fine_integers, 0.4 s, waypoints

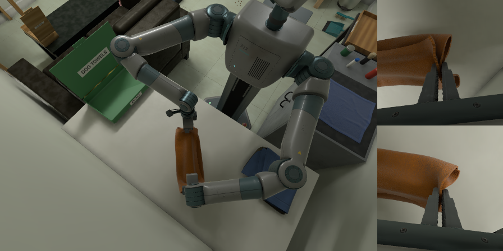R 487 -98 166, 13 10 -99, -76 -63 -16, 7. L 708 86 167, -13 -10 -99, 76 64 -16, 8. Base. Camera 754 69 1112, -29 -17 -94, -58 81 3
48678,-9844,16597,-27141,12711,-1084,742,70757,8621,16652,-12921,-27735,2223,819,0,0,0

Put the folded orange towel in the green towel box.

48585,-9742,16554,-27118,12823,-1047,506,70922,8594,16649,-13127,-27723,2165,450,-4,2,-1
